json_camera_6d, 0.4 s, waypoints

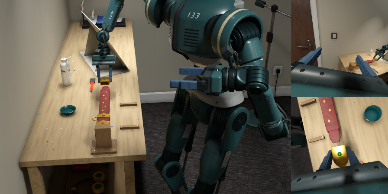R -198 -82 1816, 3 100 8, -100 4 -2, 43. L 95 -56 1049, -96 -5 28, 28 -35 89, 110. Base. Camera 890, -2 -88 -48
{"right": {"position": [-0.198, -0.082, 1.816], "rotation": [0.020, 0.074, -0.997, -0.999, 0.036, -0.017], "gripper": 0.043}, "left": {"position": [0.095, -0.056, 1.049], "rotation": [-0.051, -0.937, -0.346, 0.284, -0.346, 0.894], "gripper": 0.110}, "base": [0.000, 0.000, 0.000]}

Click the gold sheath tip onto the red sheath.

{"right": {"position": [-0.192, -0.071, 1.824], "rotation": [0.043, 0.077, -0.996, -0.998, 0.053, -0.039], "gripper": 0.033}, "left": {"position": [0.094, -0.055, 1.049], "rotation": [-0.052, -0.937, -0.346, 0.283, -0.346, 0.894], "gripper": 0.110}, "base": [0.000, 0.000, 0.000]}
